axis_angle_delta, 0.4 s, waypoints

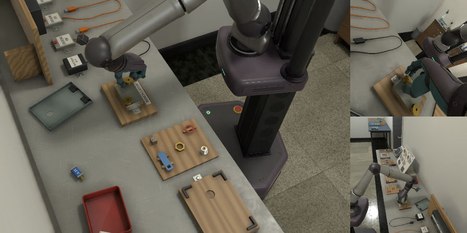R 483 138 58, 1 1 -100, -75 -66 -2, 32, tips 15 24 124, 24 70 125, 6 70 125, -10 40 66, -21 39 59. Base. Camera 526 983 1013, -14 -58 -80, -99 16 6

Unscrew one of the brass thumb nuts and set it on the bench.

position: -0.1 -0.1 0.2; rotation: -0.55 0.74 0.38 1.3; gripper: 2.0; thumb: 0.0 0.5 0.0; index: 0.0 -0.5 0.0; middle: 0.0 -0.5 0.0; ring: 0.0 0.0 0.0; little: 0.0 0.0 0.0
